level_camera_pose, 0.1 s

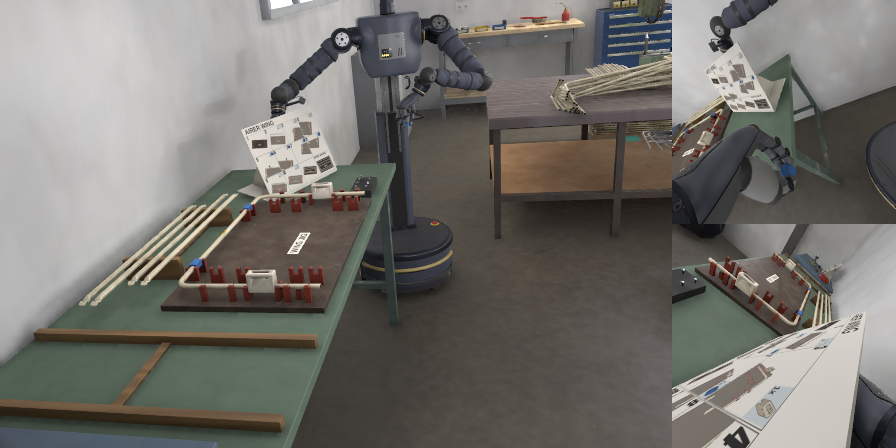R -291 609 2414, 0 100 0, -22 0 -98, 11, tips 15 32 124, 24 58 125, 7 59 125, -10 43 56, -22 42 51. L 243 610 2597, 0 100 0, 99 0 17, 12, tips 15 -32 124, 23 -59 125, 6 -58 125, -10 -42 57, -22 -41 51. Base. Camera 1562, -4 37 93, 99 11 0
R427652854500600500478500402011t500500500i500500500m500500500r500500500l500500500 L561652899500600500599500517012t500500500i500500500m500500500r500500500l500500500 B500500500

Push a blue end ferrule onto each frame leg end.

R427652854500600500478500402000t502511497i499493498m499495498r500499500l501500500 L561652899500600500599500517000t500493498i499504499m501503498l501500500 B504500507
